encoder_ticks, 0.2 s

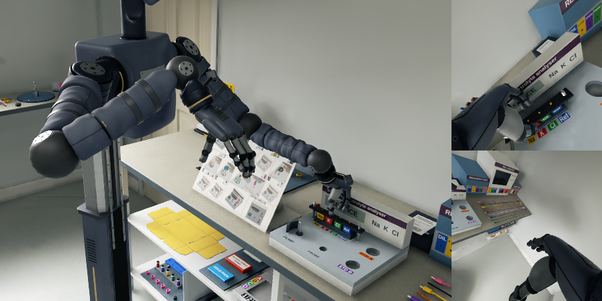R joints 68 62 -46 126 64 -95 53, 486 -257 459, 0 0 -100, 100 0 0, 96, tips 15 -12 123, 21 106 124, 4 106 125, -13 107 122, -28 104 102. L joints 43 15 -40 59 -2 -89 89, 642 269 124, -2 1 -100, -43 -90 0, 37, tips 15 -20 125, 24 -72 125, 6 -72 125, -10 -42 59, -21 -39 54. Torso joints 918. Base. Camera 907 -1123 894, -41 83 -39, 89 45 3
2825,2748,1521,3482,2775,964,2653,96,15,-12,123,21,106,124,4,106,125,-13,107,122,-28,104,102,2533,2214,1593,2724,2027,1034,3056,37,15,-20,125,24,-72,125,6,-72,125,-10,-42,59,-21,-39,54,918,0,0,2048

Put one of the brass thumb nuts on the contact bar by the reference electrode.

2825,2749,1521,3482,2775,965,2652,96,15,-12,123,21,106,124,4,106,125,-13,107,122,-28,104,102,2544,2230,1606,2791,2037,969,3030,38,15,-20,124,24,-73,125,6,-73,125,-10,-40,63,-21,-40,56,918,0,0,2048
